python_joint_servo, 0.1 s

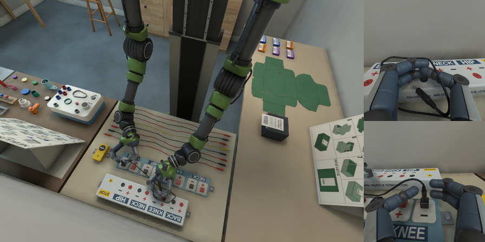R joints 7 -7 54 115 -60 -47, 508 -160 55, 99 8 -8, 8 -100 4, 19, tips 0 -19 130, 12 17 131, -12 17 131. L joints -17 5 46 133 -40 -55, 596 36 70, 99 -9 -11, -10 -99 -9, 0, tips 0 -1 126, 12 0 130, -12 -2 130. Torso joints 773. Base. Camera 664 124 810, -52 -10 -85, -28 96 6
right.servo_j([0.125, -0.130, 0.945, 2.006, -1.039, -0.824])
right.gripper.move(0.019)
right.move_thumb(0.000, -0.019, 0.130)
right.move_index(0.012, 0.017, 0.131)
right.move_middle(-0.012, 0.017, 0.131)
left.servo_j([-0.304, 0.094, 0.796, 2.330, -0.697, -0.965])
left.gripper.move(0.000)
left.move_thumb(0.000, -0.001, 0.126)
left.move_index(0.012, 0.000, 0.130)
left.move_middle(-0.012, -0.002, 0.130)
torso.move(0.773)
base.move(0.000, 0.000, 0.000)

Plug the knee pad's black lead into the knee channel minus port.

right.servo_j([0.124, -0.133, 0.950, 2.006, -1.038, -0.823])
right.gripper.move(0.018)
right.move_thumb(0.000, -0.018, 0.129)
right.move_index(0.012, 0.016, 0.131)
left.servo_j([-0.304, 0.092, 0.800, 2.328, -0.696, -0.962])
left.move_thumb(0.000, -0.007, 0.122)
left.move_index(0.012, 0.005, 0.126)
left.move_middle(-0.012, 0.005, 0.126)
